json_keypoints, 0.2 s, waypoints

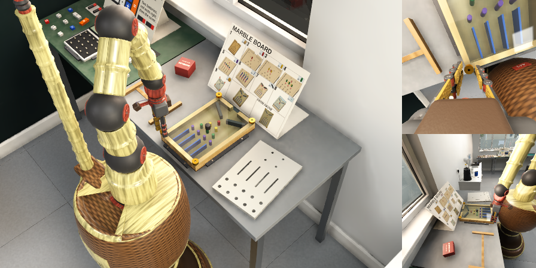R 309 182 68, 1 0 -100, -38 -92 0, 33. Camera -386 -840 1499, 42 48 -77, 71 -70 -5
{"arm": {"points": [308.2, 182.5, 188.0, 319.0, 207.2, 68.0, 298.7, 157.8, 67.9]}}

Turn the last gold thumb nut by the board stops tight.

{"arm": {"points": [308.4, 182.4, 187.5, 305.5, 209.1, 67.5, 312.2, 156.1, 67.5]}}
